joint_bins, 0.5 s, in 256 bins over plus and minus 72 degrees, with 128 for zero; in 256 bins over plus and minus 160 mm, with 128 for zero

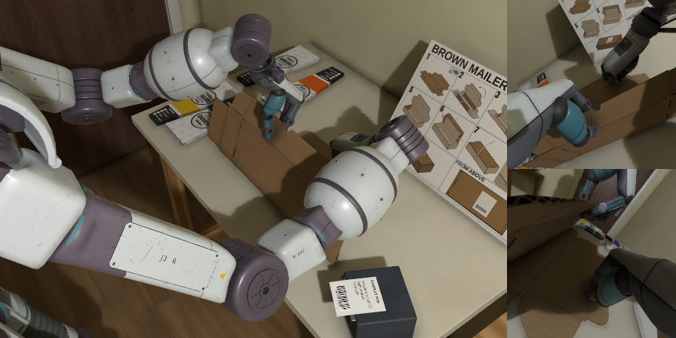R joints 47 14 -15 65 64 -85 -74, 753 -121 822, 1 14 -99, 12 98 14, 0, tips 19 58 151, 28 66 155, 6 64 153. L joints 52 18 -44 99 31 -104 46, 649 10 938, -36 0 -93, -93 1 36, 0, tips 21 -43 151, 33 -60 154, 6 -63 153. Torso joints 548. Base. Camera 26 -799 1762, 42 61 -67, 79 -61 -7

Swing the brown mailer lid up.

127 135 136 137 130 121 151 0 128 128 128 128 128 128 128 128 128 115 139 122 160 108 132 140 0 128 128 128 128 128 128 128 128 128 129 128 128 128
